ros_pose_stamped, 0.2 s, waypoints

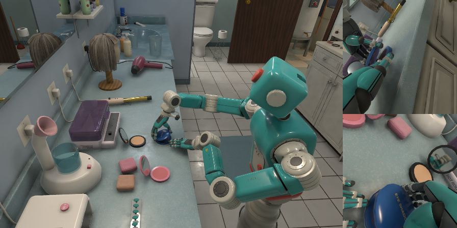R 412 -213 845, -26 12 -96, 94 27 -22, 63, tips 4 -5 81, 14 71 81, 2 70 83, -9 68 80, -17 61 71. L 326 -156 801, 17 -14 -98, -76 62 -22, 20, tips 37 -69 49, 17 -95 64, -6 -103 63, -12 -95 64, -26 -82 55. Camera 452 565 1483, -7 -83 -56, -100 7 3
right_pose: {position: {x: 0.4121, y: -0.2130, z: 0.8447}, orientation: {x: -0.602, y: -0.785, z: 0.032, w: 0.142}}
right_gripper: {position: 0.0634}
right_thumb: {thumb_x: 0.0044, thumb_y: -0.0053, thumb_z: 0.0809}
right_index: {index_x: 0.0138, index_y: 0.0710, index_z: 0.0815}
right_middle: {middle_x: 0.0020, middle_y: 0.0697, middle_z: 0.0826}
right_ring: {ring_x: -0.0091, ring_y: 0.0679, ring_z: 0.0801}
right_little: {little_x: -0.0170, little_y: 0.0612, little_z: 0.0712}
left_pose: {position: {x: 0.3259, y: -0.1564, z: 0.8011}, orientation: {x: -0.425, y: 0.898, z: -0.098, w: 0.047}}
left_gripper: {position: 0.0202}
left_thumb: {thumb_x: 0.0367, thumb_y: -0.0686, thumb_z: 0.0490}
left_index: {index_x: 0.0172, index_y: -0.0947, index_z: 0.0640}
left_middle: {middle_x: -0.0062, middle_y: -0.1029, middle_z: 0.0627}
left_ring: {ring_x: -0.0121, ring_y: -0.0954, ring_z: 0.0643}
left_little: {little_x: -0.0263, little_y: -0.0821, little_z: 0.0553}

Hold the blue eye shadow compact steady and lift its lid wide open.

right_pose: {position: {x: 0.4119, y: -0.2125, z: 0.8456}, orientation: {x: -0.601, y: -0.784, z: 0.035, w: 0.150}}
right_gripper: {position: 0.0503}
right_thumb: {thumb_x: 0.0057, thumb_y: 0.0280, thumb_z: 0.0783}
right_index: {index_x: 0.0120, index_y: 0.0430, index_z: 0.0846}
right_middle: {middle_x: 0.0031, middle_y: 0.0481, middle_z: 0.0814}
right_ring: {ring_x: -0.0079, ring_y: 0.0593, ring_z: 0.0814}
right_little: {little_x: -0.0176, little_y: 0.0608, little_z: 0.0710}
left_pose: {position: {x: 0.3239, y: -0.1550, z: 0.8079}, orientation: {x: -0.426, y: 0.900, z: -0.086, w: 0.040}}
left_gripper: {position: 0.0209}
left_thumb: {thumb_x: 0.0368, thumb_y: -0.0689, thumb_z: 0.0492}
left_middle: {middle_x: -0.0037, middle_y: -0.1036, middle_z: 0.0632}
left_ring: {ring_x: -0.0118, ring_y: -0.0957, ring_z: 0.0644}
left_little: {little_x: -0.0263, little_y: -0.0822, little_z: 0.0553}
